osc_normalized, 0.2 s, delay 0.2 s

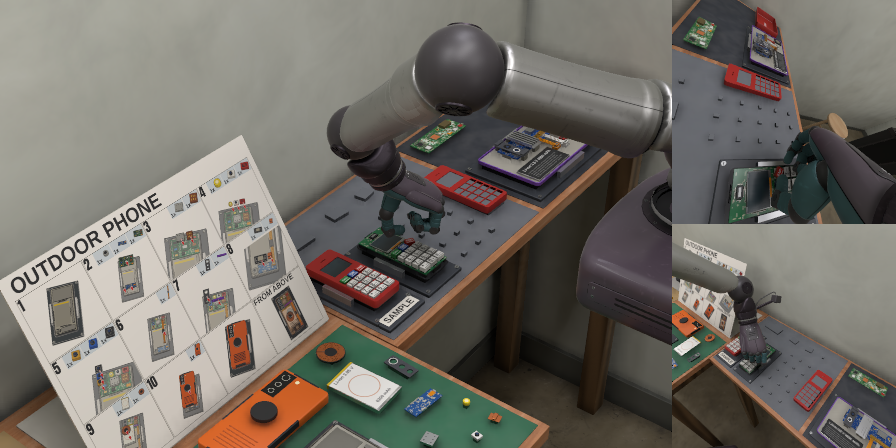R 481 44 45, 5 8 -100, -52 -85 -9, 8, tips 17 31 106, 18 63 108, 7 44 74, -10 40 66, -21 39 60. Base. Camera -335 1189 1071, 52 -62 -58, -78 -63 -2

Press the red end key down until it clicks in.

[-0.004, -0.005, -0.024, 0.000, 0.000, 0.000, 0.85, 0.000, 0.000, 0.000, 0.000, 0.000, 0.000, 0.000, 0.000, 0.000, 0.000, 0.000, 0.000, 0.000, 0.000, 0.000, 0.000, 0.000, 0.000]
